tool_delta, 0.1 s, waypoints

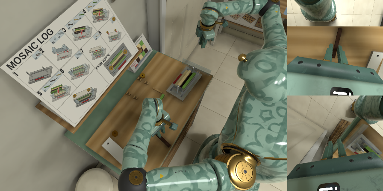R 253 830 766, 1 100 1, 23 1 -97, 16. L 13 896 301, 15 98 -14, -72 1 -69, 16. Base. Camera 972, -6 87 49, 100 7 0

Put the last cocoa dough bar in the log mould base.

R500500499 L501502504499500500500 B500500500
